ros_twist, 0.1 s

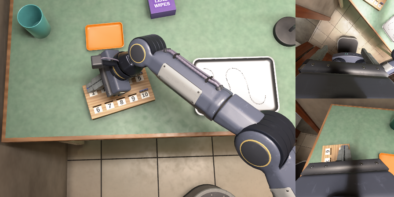R 745 -28 38, 25 67 -70, 94 -34 0, 2. L 434 104 352, 0 0 -100, 0 -100 0, 110. Camera 504 -31 843, 15 -12 -98, -61 -79 0

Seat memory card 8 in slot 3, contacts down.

right_twist: {linear: {x: 0.000, y: 0.000, z: 0.000}, angular: {x: 0.00, y: 0.00, z: 0.00}}
right_gripper: {position: 0.000}
left_twist: {linear: {x: 0.000, y: 0.000, z: 0.000}, angular: {x: 0.00, y: 0.00, z: 0.00}}
left_gripper: {position: 0.110}
